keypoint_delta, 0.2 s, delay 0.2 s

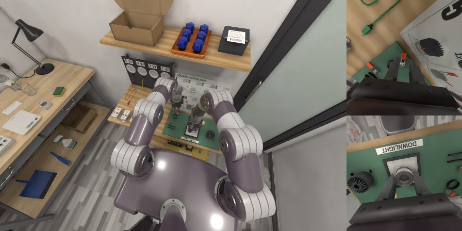R 145 848 397, 0 100 0, -95 0 30, 47. L 25 853 573, 0 100 0, 90 0 43, 29. Base. Camera 1763, 0 86 51, 100 0 0

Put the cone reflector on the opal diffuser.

R500508501495501502507501498 L500500500 B500500500
